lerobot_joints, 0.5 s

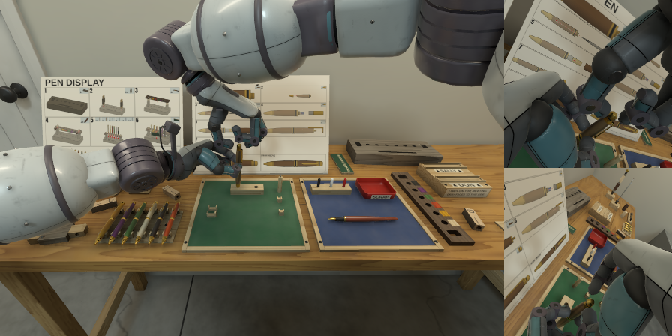R joints 149 6 -111 75 98 -112 149, 801 34 139, 0 0 -100, 4 -100 0, 11, tips 23 36 133, 26 81 135, 9 54 89. L joints 113 54 -84 111 52 -25 111, 808 31 83, 8 -90 -42, -99 -13 10, 1, tips 24 -41 134, 27 -71 135, 9 -55 79. Torso joints 275. Base. Head 0 32. Camera 268 0 420, 85 0 -53, 0 -100 0
{"right_j1.pos": 148.8, "right_j2.pos": 5.7, "right_j3.pos": -110.8, "right_j4.pos": 75.4, "right_j5.pos": 98.2, "right_j6.pos": -111.6, "right_j7.pos": 149.0, "right_grip.pos": 10, "right_thumb_x.pos": 23.2, "right_thumb_y.pos": 35.7, "right_thumb_z.pos": 133.4, "right_index_x.pos": 26.1, "right_index_y.pos": 81.3, "right_index_z.pos": 135.3, "right_middle_x.pos": 8.7, "right_middle_y.pos": 54.0, "right_middle_z.pos": 89.2, "left_j1.pos": 112.5, "left_j2.pos": 53.6, "left_j3.pos": -83.5, "left_j4.pos": 111.1, "left_j5.pos": 51.8, "left_j6.pos": -25.1, "left_j7.pos": 110.6, "left_grip.pos": 1, "left_thumb_x.pos": 24.3, "left_thumb_y.pos": -41.4, "left_thumb_z.pos": 133.9, "left_index_x.pos": 27.1, "left_index_y.pos": -70.7, "left_index_z.pos": 135.3, "left_middle_x.pos": 8.8, "left_middle_y.pos": -55.5, "left_middle_z.pos": 78.7, "t1.pos": 275.4, "forward.pos": 0.0, "left.pos": 0.0, "turn_left.pos": 0.0, "pan.pos": 0.2, "tilt.pos": 32.3}

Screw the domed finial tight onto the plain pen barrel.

{"right_j1.pos": 149.2, "right_j2.pos": 5.6, "right_j3.pos": -110.5, "right_j4.pos": 74.9, "right_j5.pos": 98.3, "right_j6.pos": -112.1, "right_j7.pos": 148.5, "right_grip.pos": 10, "right_thumb_x.pos": 23.2, "right_thumb_y.pos": 35.6, "right_thumb_z.pos": 133.7, "right_index_x.pos": 26.4, "right_index_y.pos": 81.1, "right_index_z.pos": 135.2, "right_middle_x.pos": 8.7, "right_middle_y.pos": 54.1, "right_middle_z.pos": 92.7, "left_j1.pos": 112.6, "left_j2.pos": 53.7, "left_j3.pos": -83.6, "left_j4.pos": 111.2, "left_j5.pos": 51.9, "left_j6.pos": -25.3, "left_j7.pos": 110.7, "left_grip.pos": 0, "left_thumb_x.pos": 26.1, "left_thumb_y.pos": -48.7, "left_thumb_z.pos": 131.6, "left_index_x.pos": 29.1, "left_index_y.pos": -60.8, "left_index_z.pos": 129.3, "left_middle_x.pos": 8.8, "left_middle_y.pos": -55.7, "left_middle_z.pos": 79.4, "t1.pos": 275.4, "forward.pos": 0.0, "left.pos": 0.1, "turn_left.pos": 0.0, "pan.pos": 0.2, "tilt.pos": 32.4}
